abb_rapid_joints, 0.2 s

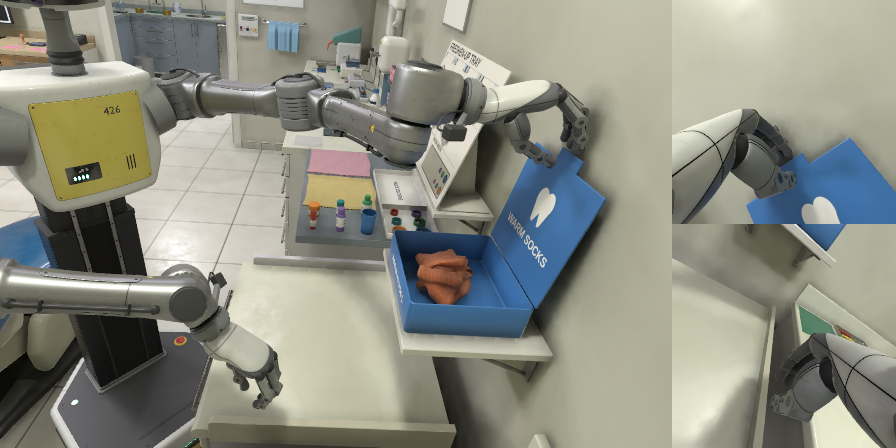R joints 80 39 -85 82 -120 47 -129, 693 -23 916, 1 0 -100, 92 39 1, 22, tips 15 32 134, 25 70 136, 7 70 135, -11 70 131. L joints 95 33 -77 36 18 -66 80, 962 345 1365, 53 49 -70, -51 -47 -72, 21, tips 16 -32 134, 25 -69 135, 6 -69 135, -11 -70 131. Torso joints 758. Base. Camera 1085 -310 1562, -54 66 -52, 74 67 8
T_ROB_R: MoveAbsJ [80.2,39.0,-85.3,82.2,-119.7,46.7,-129.4], vmax, fine, tool0;
T_ROB_R: g_MoveTo 22.0;
T_ROB_R: Set_thumb [15.4,31.7,134.2];
T_ROB_R: Set_index [25.0,69.9,135.7];
T_ROB_R: Set_middle [6.6,69.8,135.2];
T_ROB_R: Set_ring [-11.2,69.8,131.0];
T_ROB_L: MoveAbsJ [95.3,32.7,-77.1,35.7,17.8,-66.3,80.2], vmax, fine, tool0;
T_ROB_L: g_MoveTo 21.3;
T_ROB_L: Set_thumb [15.5,-31.8,133.8];
T_ROB_L: Set_index [24.6,-69.0,135.3];
T_ROB_L: Set_middle [6.4,-69.5,135.5];
T_ROB_L: Set_ring [-11.2,-70.4,131.3];
Set_torso [757.8];
Set_base [0.0,0.0,0.0];

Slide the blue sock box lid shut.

T_ROB_R: Set_thumb [15.2,30.8,134.5];
T_ROB_R: Set_index [24.8,70.7,135.6];
T_ROB_L: MoveAbsJ [94.8,32.9,-77.0,36.4,17.3,-66.6,80.8], vmax, fine, tool0;
T_ROB_L: g_MoveTo 21.4;
T_ROB_L: Set_thumb [15.4,-31.5,133.8];
T_ROB_L: Set_index [24.6,-69.2,135.3];
